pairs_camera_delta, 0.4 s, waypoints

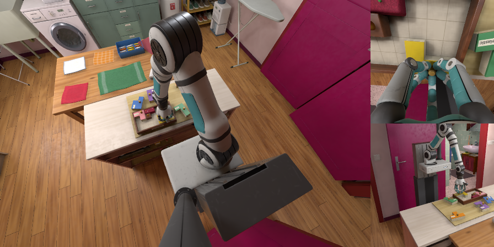R -141 -41 904, -2 43 90, 88 43 -19, 19, tips 0 -18 146, 16 -6 145, 10 14 145, -10 14 145, -16 -6 145. Base. Camera 869, 0 -43 -90

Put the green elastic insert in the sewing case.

position x=+2 y=-8 z=-15 grip=+24 thumb thumb_x=+0 thumb_y=-12 thumb_z=+1 index index_x=+12 index_y=-4 index_z=+2 middle middle_x=+7 middle_y=+10 middle_z=+2 ring ring_x=-7 ring_y=+10 ring_z=+1 little little_x=-12 little_y=-4 little_z=+2 | base forward=+0 left=+0 turn_left=+0.0
